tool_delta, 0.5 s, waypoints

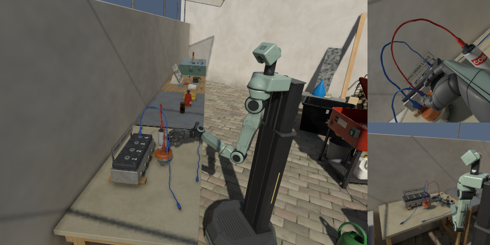R -44 721 1337, -38 4 -92, -92 -5 38, 26, tips 19 33 149, 30 79 150, 8 78 150, -13 49 79. Base. Camera 870, 2 40 91, 100 -4 0

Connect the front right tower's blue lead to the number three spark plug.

R535397602517452483501t500500500i500501500m500500500r500500500
